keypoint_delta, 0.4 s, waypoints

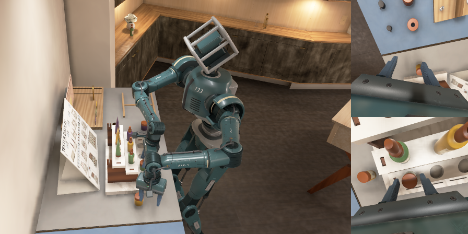R -45 1101 1164, -24 97 -3, -16 -1 99, 54. L 1 1039 871, 0 100 0, -96 0 27, 62. Base. Camera 1188, 6 58 82, 99 -10 0

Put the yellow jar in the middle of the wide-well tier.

R488448561527503488497503497 L491512529498500484500500491 B500500500
